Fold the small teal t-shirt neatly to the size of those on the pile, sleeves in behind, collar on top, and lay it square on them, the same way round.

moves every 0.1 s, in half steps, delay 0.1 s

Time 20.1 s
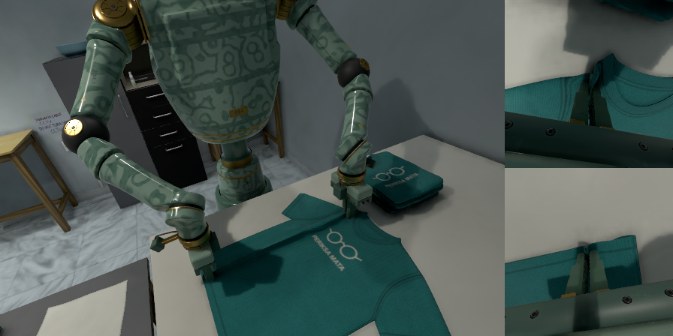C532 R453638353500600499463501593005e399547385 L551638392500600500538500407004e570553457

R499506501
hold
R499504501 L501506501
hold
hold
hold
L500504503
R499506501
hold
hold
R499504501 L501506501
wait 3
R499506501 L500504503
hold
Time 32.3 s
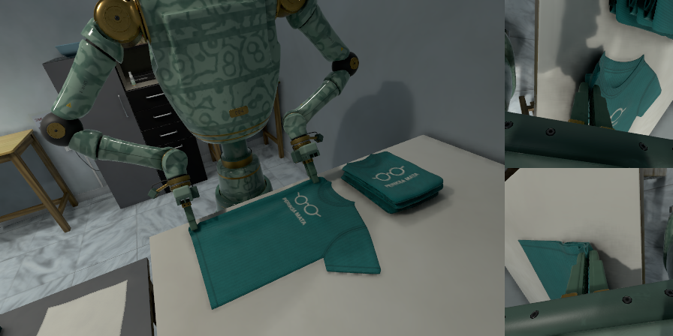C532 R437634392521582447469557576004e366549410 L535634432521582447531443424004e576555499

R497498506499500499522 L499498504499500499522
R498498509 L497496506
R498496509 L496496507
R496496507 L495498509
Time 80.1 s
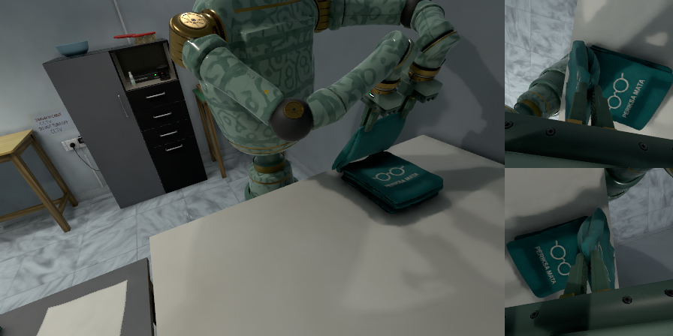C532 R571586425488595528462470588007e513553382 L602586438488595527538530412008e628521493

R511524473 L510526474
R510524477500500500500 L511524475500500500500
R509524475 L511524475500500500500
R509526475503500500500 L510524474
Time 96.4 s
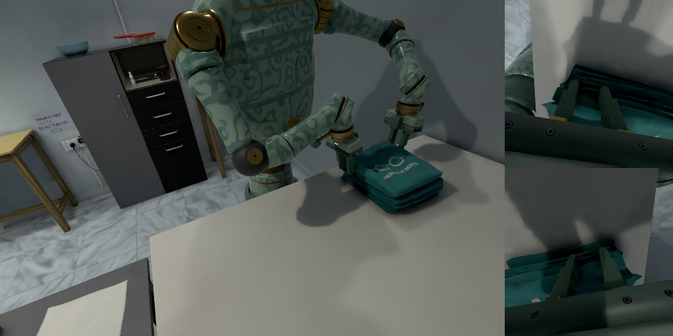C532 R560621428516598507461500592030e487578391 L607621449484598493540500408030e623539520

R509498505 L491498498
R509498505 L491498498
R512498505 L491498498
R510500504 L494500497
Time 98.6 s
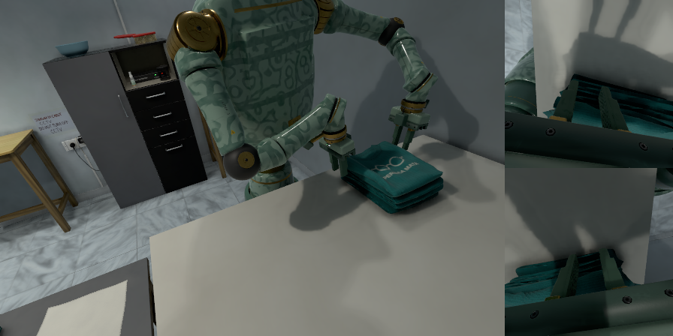C532 R553620425515599506461500592041e482578388 L613620452486599494539501408044e623537522

R467456486495500512500 L520454507504500490500
R470444486494500513525 L516442506505500488525
R474434490495500514500 L512436505506500487500
R478434491496500513510 L507436504506500487510
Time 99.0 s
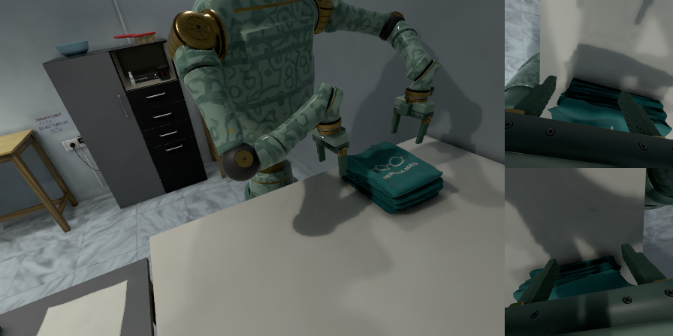C532 R545611422508600503461501592100e483574382 L617611453493600497539500408100e624532524

R484444494496500510500 L504444501504500490500
R490460496498500509500e530460473 L500460500503500494500
R494478500 L500480500
hold
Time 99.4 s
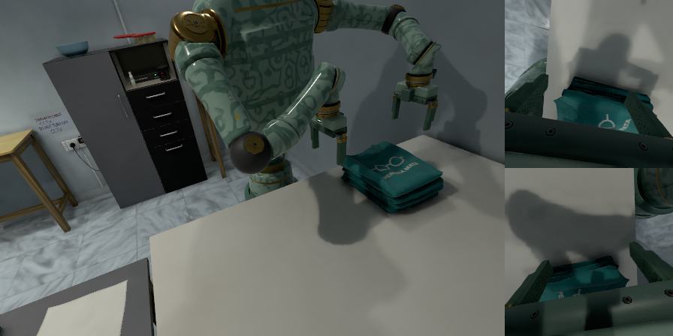C532 R542600421501600500461500592110e490564374 L618599454500600500539500408110e625528525

R500498500
hold
hold
hold
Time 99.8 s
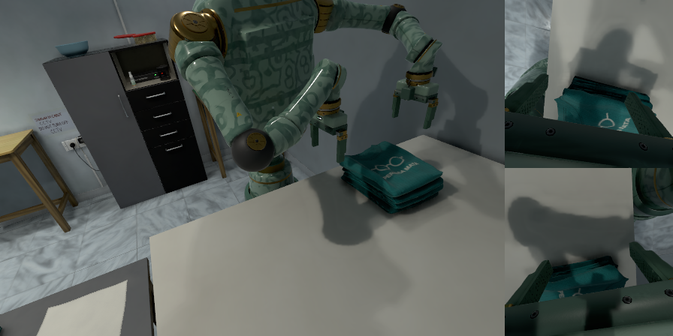C532 R542599421500600500461500592110e491563373 L618599454500600500539500408110e625527525

R510502504499498499485
R526504507499498499465
R543508512
R556510516500500500479
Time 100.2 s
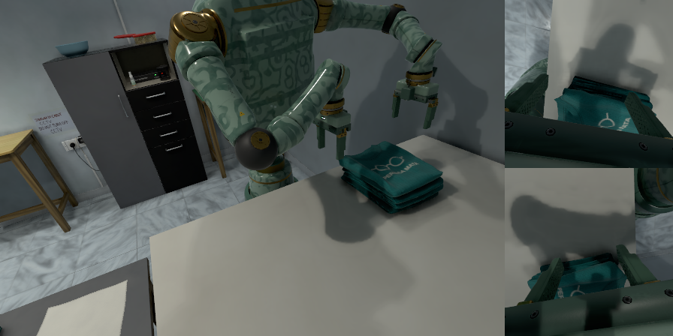C532 R545599422500600500460500592075e493563375 L618599454500600500539500408110e625527525

R565516518e538516548
R567520518501500499490e535520556
R559526518e527520557
R549534514
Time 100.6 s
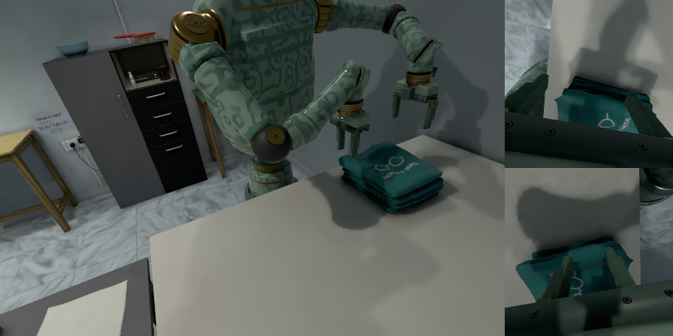C532 R559603425500600500461500592045e501566384 L618599454500600500539500408110e625527525

R532536510499500499500
R517536505
R509532502
R501528501
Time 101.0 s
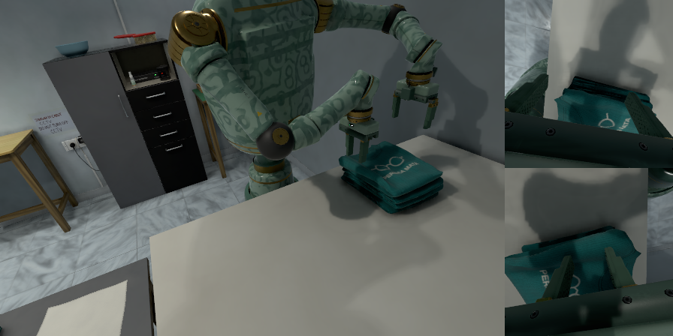C532 R566611427500600500461500592045e504569393 L618599454500600500539500408110e625527525

R497524500
R497524500
R499522499
R499518499
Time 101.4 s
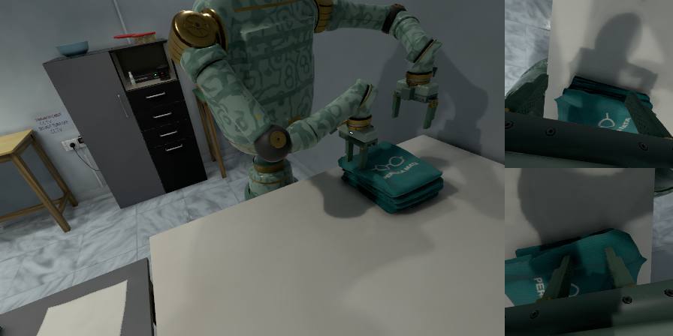C532 R566617427500600500461500592045e502571395 L618599454500600500539500408110e625527525

R497514500
R497510500
R499506499
hold
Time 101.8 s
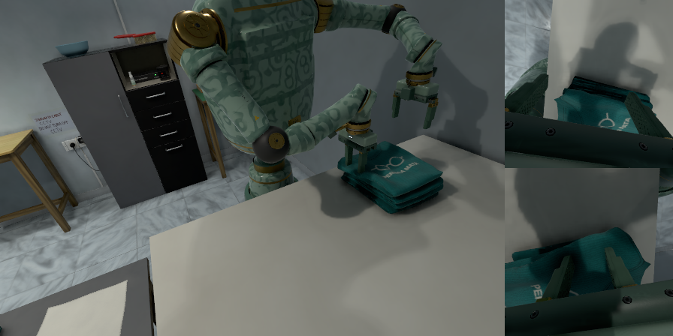C532 R565619427500600500461501592045e501572395 L618599454500600500539500408110e625527525

hold
R499500501
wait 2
R500492500
R499484499501500501500e501502501
R499474499e504498498
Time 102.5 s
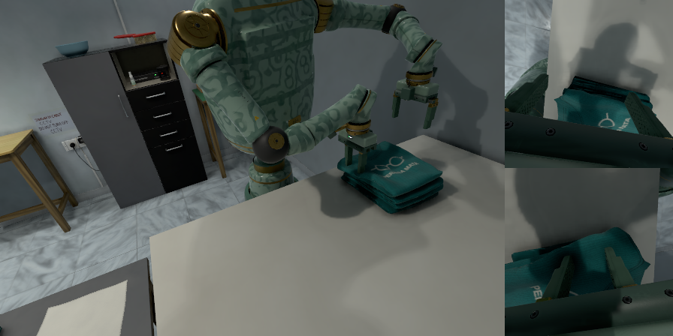C532 R565619427500600500461500592045e501572395 L618599454500600500539500408110e625527525

R499464501500500500505
R496452499
R490444496500500500522
R475438491
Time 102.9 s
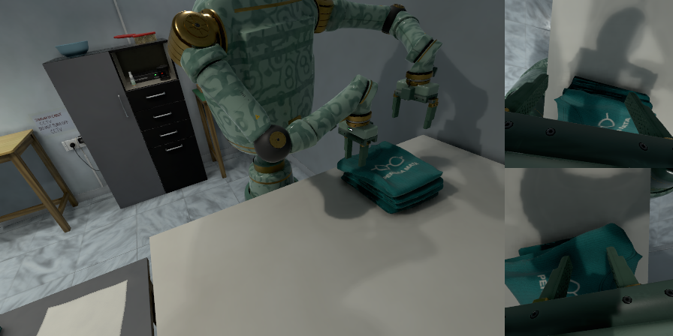C532 R565612427500600500461500592050e502571393 L618599454500600500539500408110e625527525

R461434486500500500520
R445436483
R432442479501500501520
R425452478
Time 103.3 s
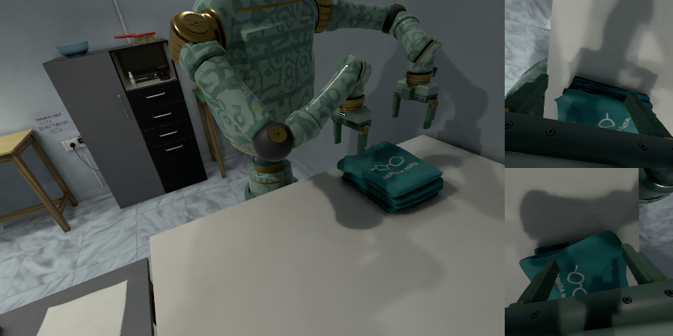C532 R557598424501600500461500592090e502563382 L618599454500600500539500408110e625527525

R422462479
R430472480
R440480483
R457488488
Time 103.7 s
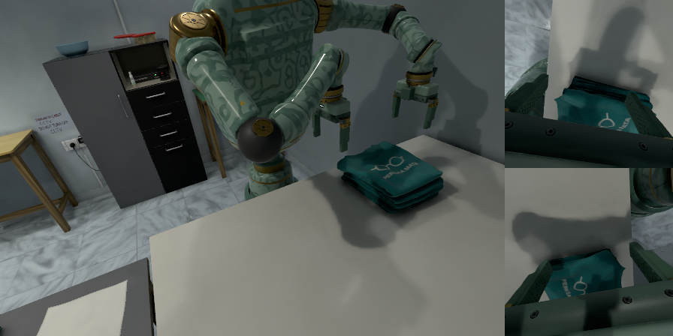C532 R541589420501600500460500592110e495555368 L618599454500600500539500408110e625527525

R471492493e482494487
R486496498
hold
hold
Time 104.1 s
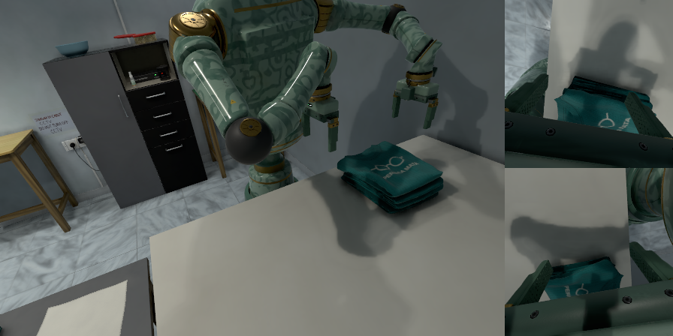C532 R535587418500600501461499592110e491553364 L618599454500600500539500408110e625527525

R509514502499502499480
R519532506498502496460
R523554510501500493460e483548531
R527572511502500491460e471564541
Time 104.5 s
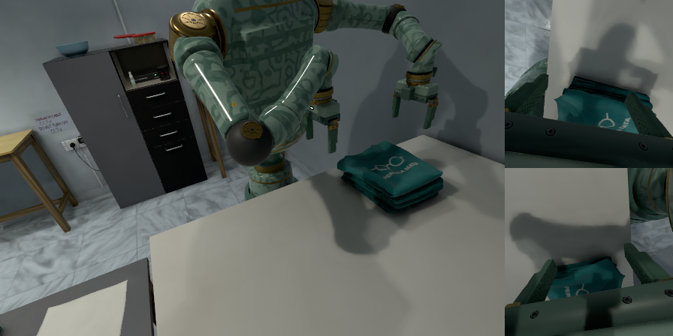C532 R537591419501600500461500592081e490556367 L618599454500600500539500408110e625527525

R529584513504500490470
R529590513505500488488
R529588513505500486500
R530580514505500486500
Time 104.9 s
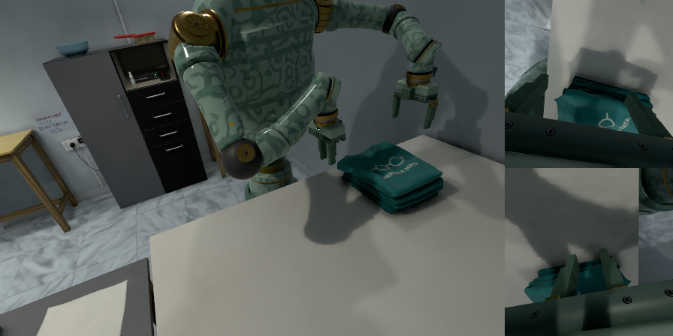C532 R543608421507600503461500592030e483571378 L618599454500600500539500408110e625527525

R529562513504500487500
R526544510
R523524507501500496500
R522510509
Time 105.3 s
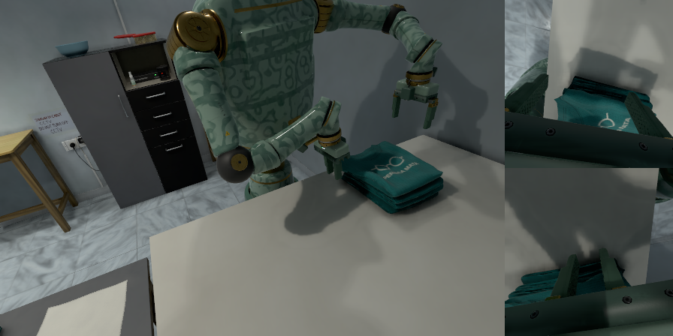C532 R549622424515599506461501592030e479578386 L618599454500600500539500408110e625527525

R519500509
R517494508
R516492506
R516492506
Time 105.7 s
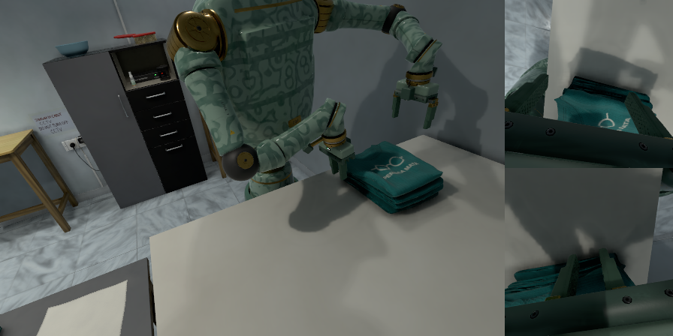C532 R554623425516599506461500592030e482578388 L618599454500600500539500408110e625527525

R517492508
R517494508
R516494506
R515496508
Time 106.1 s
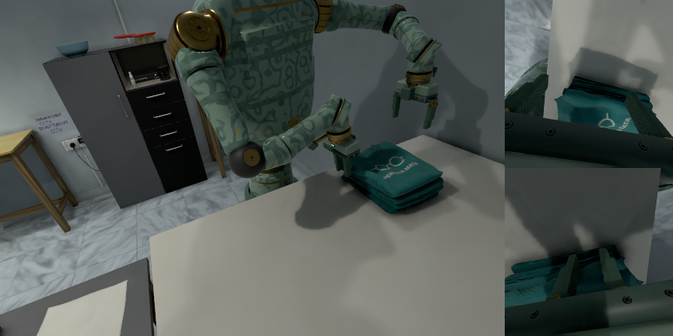C532 R557622427516599506461500592030e486577389 L618599454500600500539500408110e625527525

R513498506
R512496505
R512496505
R510498504
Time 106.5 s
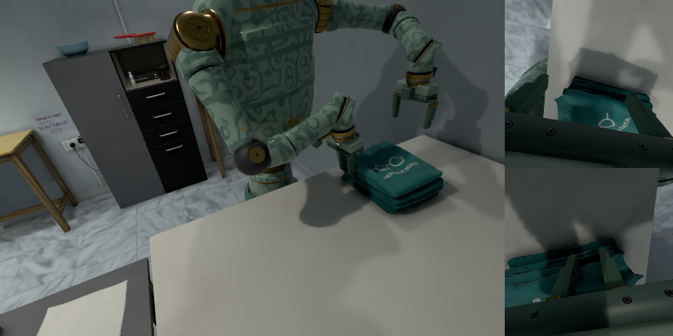C532 R560621428516599506461500592030e489577390 L618599454500600500539500408110e625527525

R509500502
R507500504
R506500503
hold
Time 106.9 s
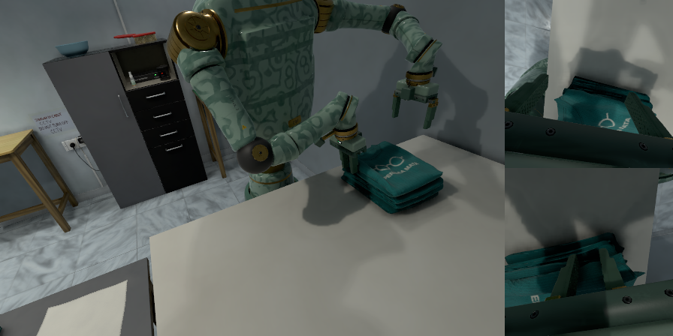C532 R562621429516599506461501592030e491576391 L618599454500600500539500408110e625527525

hold
hold
R493498502
R486498501500498500500
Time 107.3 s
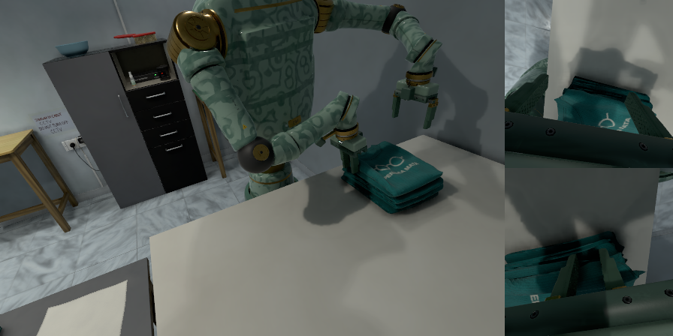C532 R563621429516599506461501592030e491576392 L618599454500600500539500408110e625527525

R481500497
R478500491
R474500490
R471498487 L500498500
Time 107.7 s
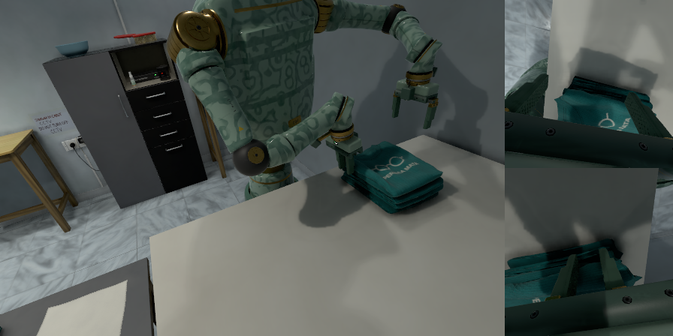C532 R559621428516599506461501592030e488577390 L618599454500600500539500408110e625527525

R467496486 L500494500
R467492486499500504520 L501490499
R465484488497500506500 L503484497
R465472485496500507534 L504478496
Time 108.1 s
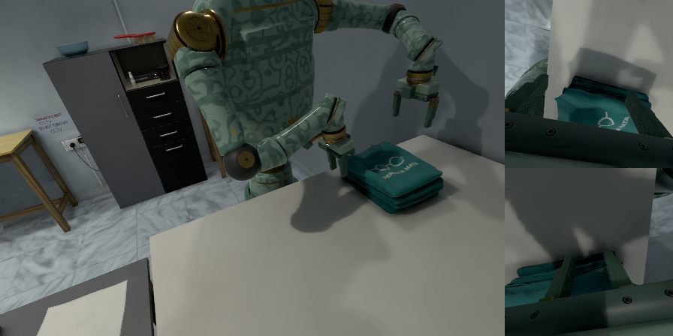C532 R552620425514599506461501592050e482577387 L619597454500600500539500408110e625527525

R465456485496500510500 L505474494
R465440485495500512525 L505470494
R465430488495500512500 L508468494
R467422486495500512510 L508466494
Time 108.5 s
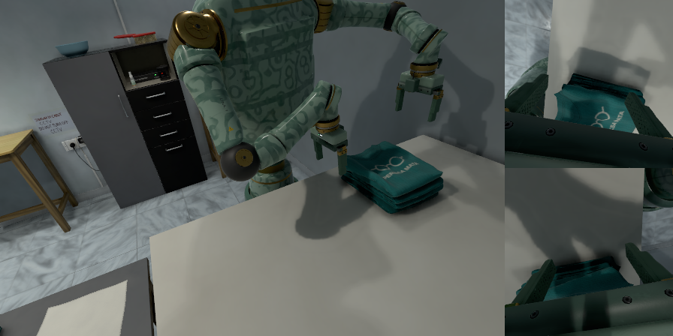C532 R544609422508600503460501592099e482573381 L620591452500600500539500408110e626525524

R467418486498500509500e534432442 L508466494
R468420487499500507500e528428445 L507468493e504482493
R471428487499500507500e527428452 L505472494
R477438490497500506500e525432460 L505476494
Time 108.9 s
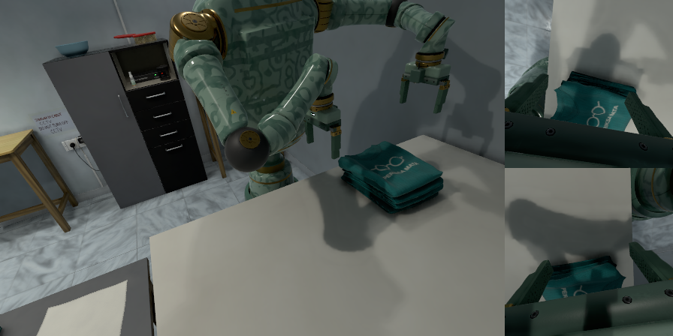C532 R537592419503600501461501592109e488560369 L622584451501600500539500408110e626522523

R481456494499500504500 L503482497
R487470496 L501488499
R493486499 L500494500
hold
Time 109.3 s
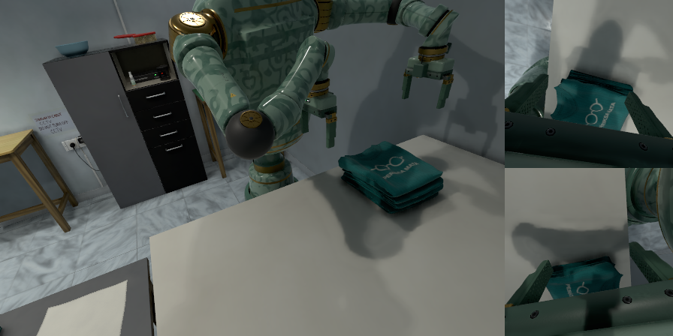C532 R533584418500600500461500592109e492549362 L622581450500600500539500408110e627520523

hold
R500498500
hold
hold
hold
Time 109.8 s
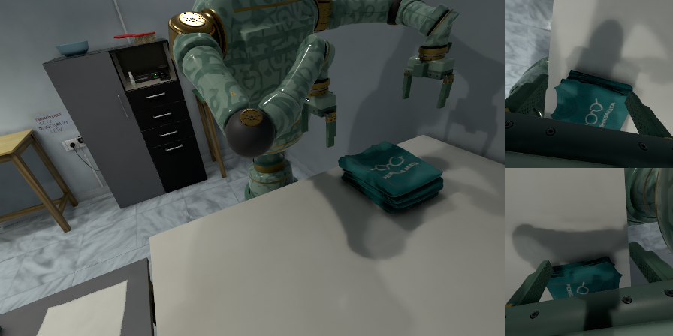C532 R533584418500600500461500592109e492548362 L623581450500600500539500408110e627520523

hold
hold
hold
hold
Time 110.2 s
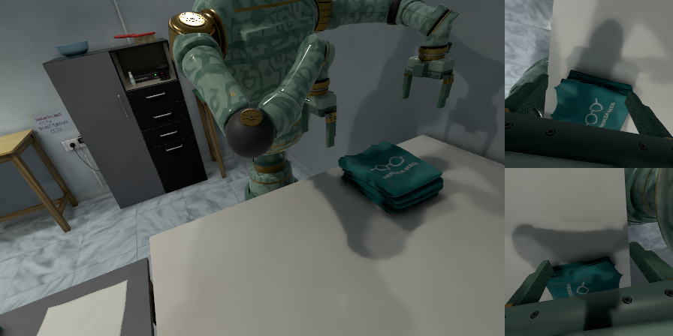C532 R533584418500600500461500592109e492548362 L623581450500600500539500408110e627520523

hold
hold
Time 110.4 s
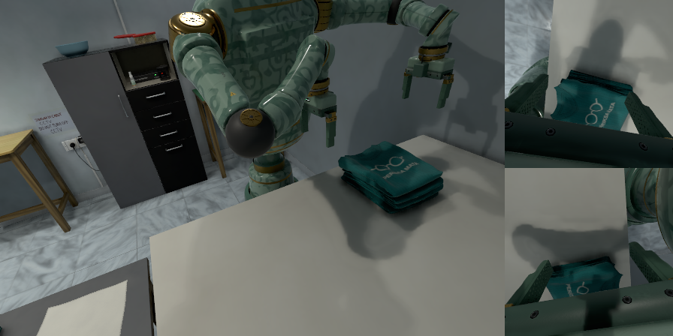C532 R533584418500600500461500592109e492548362 L623581450500600500539500408110e627520523

hold
hold
hold
hold
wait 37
done
